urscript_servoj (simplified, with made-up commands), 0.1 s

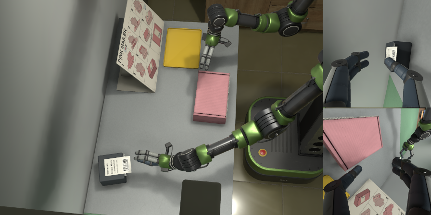R joints -14 8 109 8 -111 -61, 515 -6 201, 18 73 -66, 13 65 75, 69, tips 0 -44 145, 12 43 147, -12 43 146. L joints 26 25 56 32 -44 -47, 767 435 140, 99 -9 -8, -8 1 -100, 37, tips 0 28 146, 12 -26 147, -12 -26 146. Torso joints 686. Base. Camera 518 962 1831, 10 -41 -91, -99 -10 -6
right: servoj([-0.2358, 0.1398, 1.8996, 0.1363, -1.9445, -1.0575])
right: rq_move(115)
right: set_thumb([0.000, -0.044, 0.145])
right: set_index([0.012, 0.043, 0.147])
right: set_middle([-0.012, 0.043, 0.146])
left: servoj([0.4601, 0.4300, 0.9792, 0.5559, -0.7766, -0.8200])
left: rq_move(181)
left: set_thumb([0.000, 0.028, 0.146])
left: set_index([0.012, -0.026, 0.147])
left: set_middle([-0.012, -0.026, 0.146])
set_torso([0.686])
set_base([0.000, 0.000, 0.0000])

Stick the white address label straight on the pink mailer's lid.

right: servoj([-0.2359, 0.1377, 1.8951, 0.1356, -1.9375, -1.0583])
right: set_thumb([0.000, -0.043, 0.146])
right: set_index([0.012, 0.043, 0.146])
right: set_middle([-0.012, 0.043, 0.147])
left: servoj([0.4598, 0.4332, 0.9669, 0.5598, -0.7690, -0.8255])
left: rq_move(180)
left: set_thumb([0.000, 0.028, 0.145])
left: set_index([0.012, -0.026, 0.146])
set_torso([0.661])
set_base([0.000, 0.000, -0.0001])
